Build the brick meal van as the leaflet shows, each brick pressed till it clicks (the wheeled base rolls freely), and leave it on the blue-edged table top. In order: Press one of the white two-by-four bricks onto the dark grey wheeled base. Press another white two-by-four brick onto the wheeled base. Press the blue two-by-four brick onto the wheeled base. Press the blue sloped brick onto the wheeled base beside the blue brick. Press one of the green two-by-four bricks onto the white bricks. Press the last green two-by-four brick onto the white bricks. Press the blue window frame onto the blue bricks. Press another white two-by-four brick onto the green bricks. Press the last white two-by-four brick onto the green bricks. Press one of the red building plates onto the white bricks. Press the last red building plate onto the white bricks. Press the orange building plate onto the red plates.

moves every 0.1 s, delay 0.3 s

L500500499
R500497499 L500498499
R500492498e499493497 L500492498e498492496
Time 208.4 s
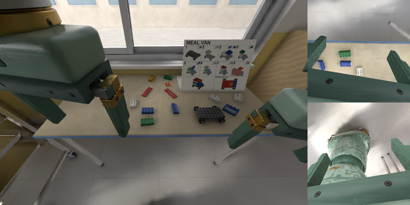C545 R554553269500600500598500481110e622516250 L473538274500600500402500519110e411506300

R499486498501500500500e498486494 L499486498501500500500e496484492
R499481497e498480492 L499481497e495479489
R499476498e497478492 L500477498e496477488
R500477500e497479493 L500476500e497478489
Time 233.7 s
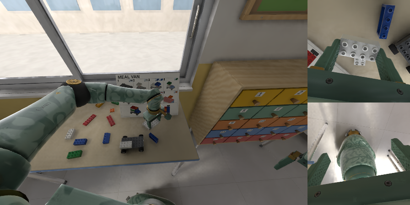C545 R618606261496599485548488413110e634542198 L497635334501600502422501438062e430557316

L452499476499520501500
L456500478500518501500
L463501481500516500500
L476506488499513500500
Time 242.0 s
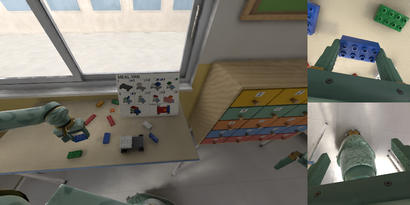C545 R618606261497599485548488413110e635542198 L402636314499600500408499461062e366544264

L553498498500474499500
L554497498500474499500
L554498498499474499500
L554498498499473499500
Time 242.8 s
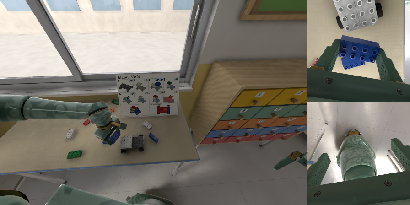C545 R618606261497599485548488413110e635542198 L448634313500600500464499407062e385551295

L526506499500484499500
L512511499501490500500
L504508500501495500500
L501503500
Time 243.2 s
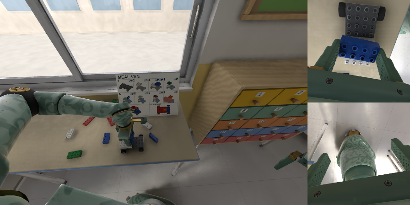C545 R618606261497599485548488413110e635542198 L469634312500600499500499400062e401558306

hold
hold
L499500500
hold
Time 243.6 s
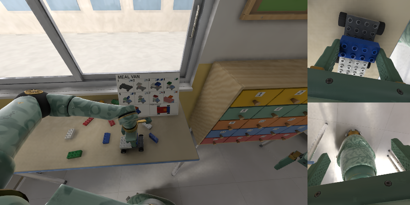C545 R618606261497599485548488413110e635542198 L473637312500600500509500400062e404561307

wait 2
L499505500
L498510500500499500500
L498512499
L499510499
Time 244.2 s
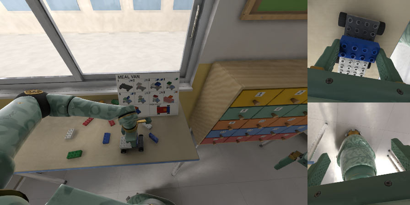C545 R618606261497599485548488413110e635542198 L472638312500600500509500400062e404561307

L499508500
L499505500
L500504500
L500505500
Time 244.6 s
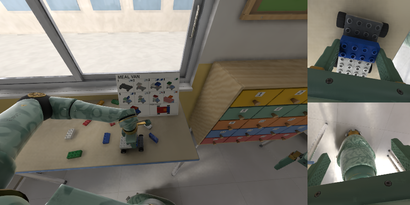C545 R618606261497599485548488413110e635542198 L472643312499600500510500401062e404563306

L500509500
L499513499
L498512499
hold
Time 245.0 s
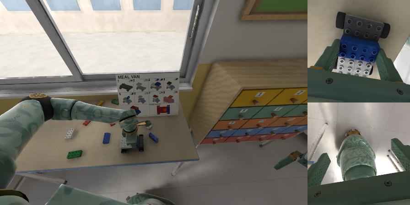C545 R618606261497599485548488413110e634542198 L472644312500600500510500400062e404564306

hold
L497506499
L497501499500500500510
L498500499500500500509
hold
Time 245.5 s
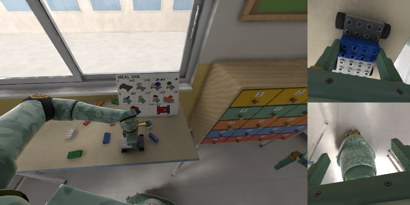C545 R618606261497599485548488413110e634542199 L472645313500600500510500400062e405565306

hold
hold
hold
L500490500
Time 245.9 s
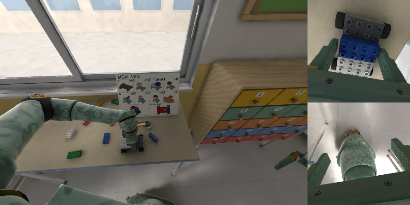C545 R618606261497599485548488413110e635542198 L472645312500600500510500400071e405565306

L498481500
L487479503
L473482505499499500503
L460489507
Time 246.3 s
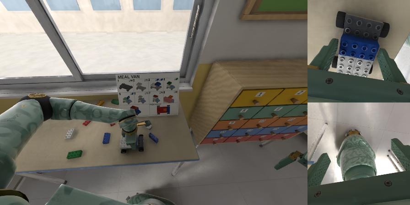C545 R618606261497599485548488413110e635542198 L472642312500600500510500400071e404564306

L452496509500499500500
L450499510
L450500510500498500500
L449500510
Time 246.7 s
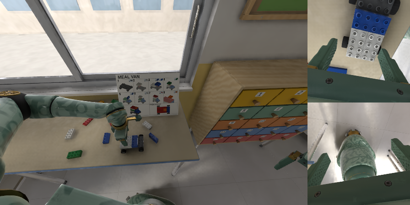C545 R618606261496599485548488413110e635542198 L458636315500600500511500401074e394558301

L451502509500499500503
L459510508
L470519506500499500500
L484520503e499502498
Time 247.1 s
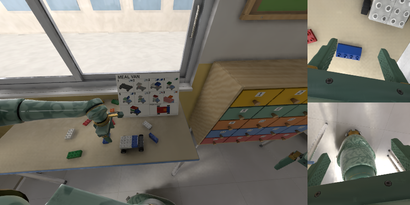C545 R618606261496599485548488413110e635542198 L437636319500600500513500401074e380553289

L494517501e503502504
L499509500e502501503
Le501502501
hold
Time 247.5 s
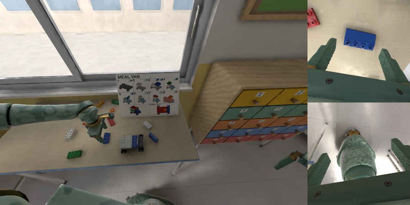C545 R618606261497599485548488413110e635542198 L426643321501600499513499401077e375552283

L500500500
L500501500
L500509498500499500500
L500517497
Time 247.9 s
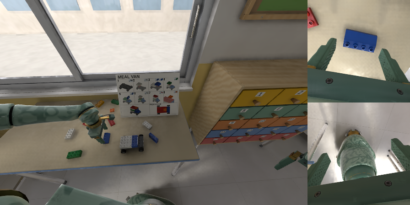C545 R618606261497599485548488413110e635542198 L426644321500600500513500401077e376552284

L500520498
L500518499
L499510499
L500503499501500500500
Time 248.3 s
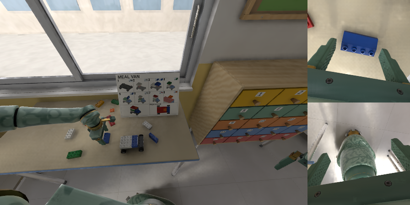C545 R618606261497599485548488413110e635542198 L426650320500600500514499401077e377554284

hold
L500499500500500501478
hold
L500500500500500500500
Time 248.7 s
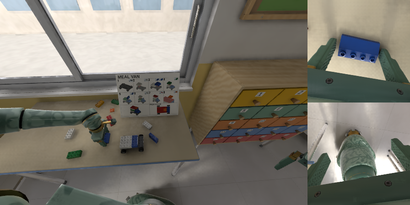C545 R618606261497599485548488413110e635542198 L425653320500600500514500401077e378556285

hold
hold
hold
L500491499500500500490
L500481499
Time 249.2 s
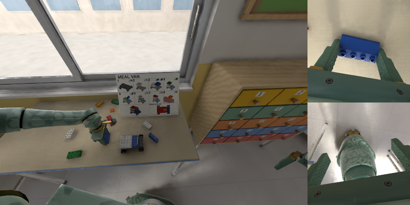C545 R618606261497599485548488413110e635542198 L426653320500600500514500401063e378556285

L505471499
L512465498500501500500
L526470497
L538479495
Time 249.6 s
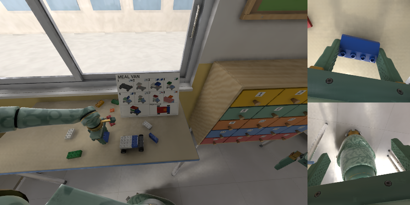C545 R618606261497599485548488413110e635542198 L426648320500600500514500401063e377555284

L547489494499501500500
L550495493e528507530
L551497493500501500500e532507531
L550497493500501500500
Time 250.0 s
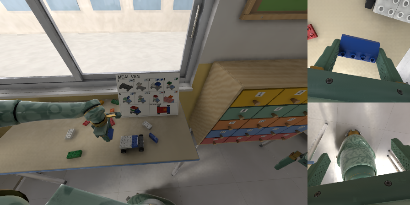C545 R618606261497599485548488413110e635542198 L438636318500600501513501401063e378552287

L549497493500501499500
L548497493500501499500
L545498493
L538500494500501500500
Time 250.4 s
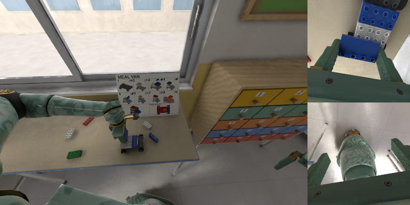C545 R618606261497599484548488413110e635542198 L460635316499600500512500401063e392556300

L524506497
L511510499
L503508499
hold
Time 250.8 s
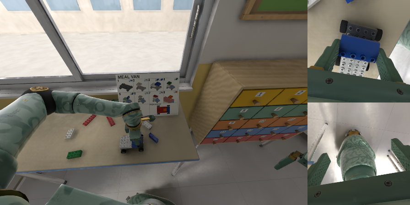C545 R618606261497599485548488413110e634542198 L478635313499600500511500401063e408560309

hold
hold
hold
L498506500501501499500
L497511500
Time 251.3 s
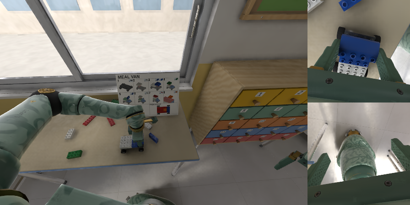C545 R618606261497599485548488413110e634542198 L480638313500600500511500401063e411562310

L498512499
L499510499
L499507500
L499505500
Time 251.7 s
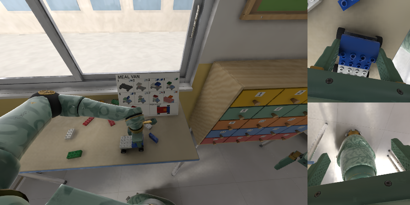C545 R618606261497599485548488413110e635542198 L479641313501600501510501400063e410563309

L500505500
L500505499
L499509499501500500500
L499514499
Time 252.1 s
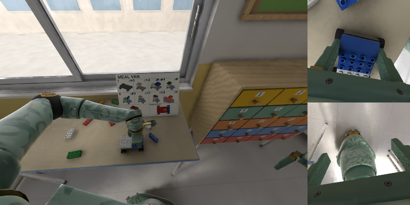C545 R618606261497599485548488413110e635542198 L479644313501600501510501400063e411565309

hold
L498511500
hold
hold
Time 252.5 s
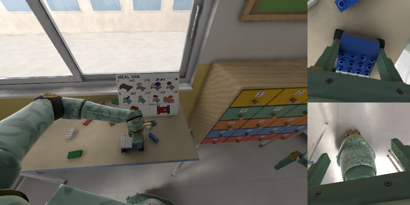C545 R618606261497599485548488413110e634542199 L479646313501600501510501400063e411566309

hold
L498505500
L498501500500500500510
L499500500500500500508
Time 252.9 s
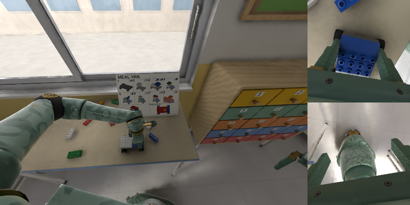C545 R618606261497599485548488413110e634542199 L479646313501600501510501400063e411566309

hold
hold
hold
hold
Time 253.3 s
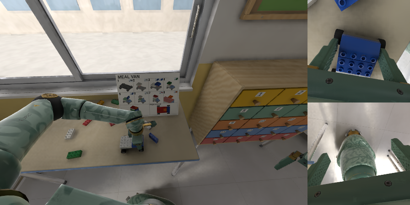C546 R618606261497599485548488413110e635542198 L479646313501600501510501400071e411566308

L500490500
L498481499500501500500
L488477497500508501500
L475479495500515501500
L462487493500519500500
